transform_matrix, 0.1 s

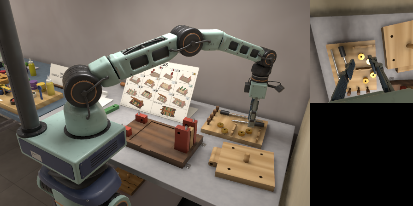R 573 -417 944, 0 0 -100, -97 -23 0, 51. Base. Camera -441 -556 1500, 75 47 -45, 53 -85 0
matrix: 0.228 -0.974 -0.003 0.573 -0.974 -0.228 -0.004 -0.417 0.003 0.004 -1.000 0.944; gripper: 0.051
base: 0.000 0.000 0.000

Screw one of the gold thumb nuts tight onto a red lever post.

matrix: 0.228 -0.974 -0.004 0.573 -0.974 -0.228 -0.003 -0.417 0.002 0.005 -1.000 0.922
